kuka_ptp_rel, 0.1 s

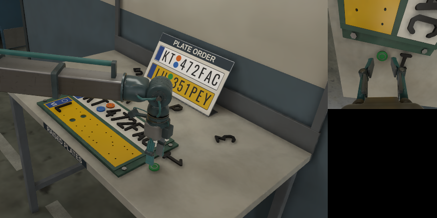R joints 47 89 156 155 0 -89 -151, 580 -559 41, 0 0 -100, 97 26 0, 44. Torso joints 663. Camera -6 -1157 710, 61 60 -51, 73 -68 7

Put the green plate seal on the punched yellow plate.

PTP_REL {A1 0.00, A2 -0.49, A3 0.1, A4 0.0, A5 0.00, A6 0.50, A7 0.00}
